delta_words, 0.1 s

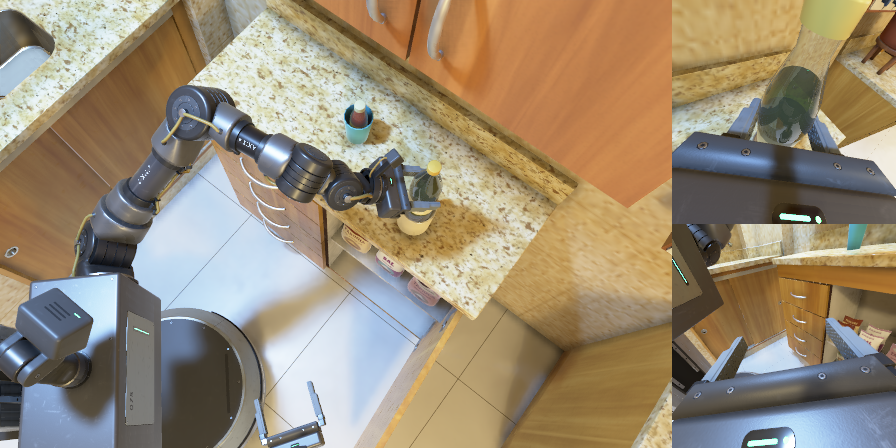R -112 1252 30, -29 14 95, 95 -10 31, 110. L 187 1018 421, 88 45 15, 16 0 -99, 61. Camera 1999, 0 95 32, 100 0 0

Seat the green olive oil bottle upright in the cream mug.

R left 1 tipaway 0 L left 2 down 34 near 1 close 10
